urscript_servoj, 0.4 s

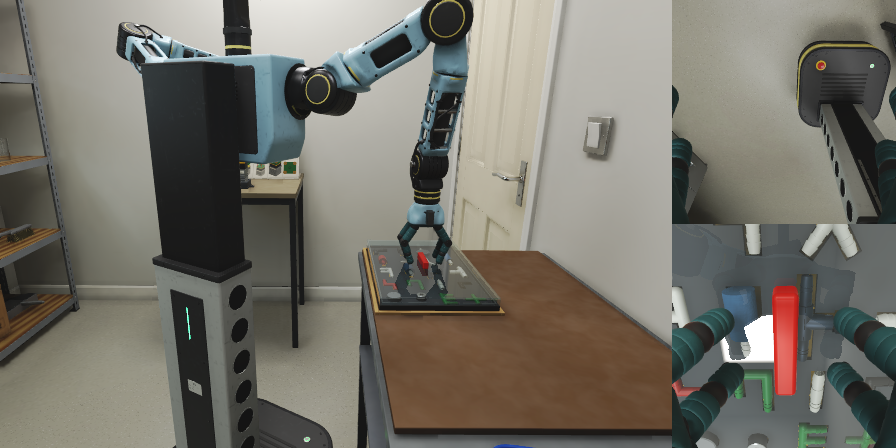R joints -6 126 -62 135 -114 19 -78, 181 -436 68, 0 0 -100, 50 -86 0, 54, tips 19 -35 131, 19 35 131, -19 35 131, -19 -33 132. L joints -10 121 14 127 -63 75 -51, 368 298 294, 0 0 -100, 0 -100 0, 112, tips 19 66 131, 19 -66 131, -19 -66 131, -19 66 131. Torso joints 795. Base. Camera -752 -724 430, 83 47 -29, 50 -87 1
servoj([-0.0967, 2.1948, -1.0793, 2.3617, -1.9920, 0.3291, -1.3633]) # right
rq_move(131) # right
set_thumb([0.019, -0.035, 0.131]) # right
set_index([0.019, 0.035, 0.131]) # right
set_middle([-0.019, 0.035, 0.131]) # right
set_ring([-0.019, -0.033, 0.132]) # right
servoj([-0.1671, 2.1074, 0.2464, 2.2082, -1.1051, 1.3041, -0.8844]) # left
rq_move(0) # left
set_thumb([0.019, 0.066, 0.131]) # left
set_index([0.019, -0.066, 0.131]) # left
set_middle([-0.019, -0.066, 0.131]) # left
set_ring([-0.019, 0.066, 0.131]) # left
set_torso([0.795])
set_base([0.000, 0.000, 0.0000])

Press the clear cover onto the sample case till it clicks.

servoj([-0.0370, 2.4677, -1.0903, 2.5109, -1.5757, 0.2566, -1.7096]) # right
rq_move(71) # right
set_thumb([0.019, -0.048, 0.131]) # right
set_index([0.019, 0.048, 0.131]) # right
set_middle([-0.019, 0.048, 0.131]) # right
set_ring([-0.019, -0.049, 0.131]) # right
servoj([-0.1676, 2.1075, 0.2457, 2.2103, -1.1066, 1.3022, -0.8825]) # left
set_torso([0.796])
set_base([0.000, 0.000, 0.0001])
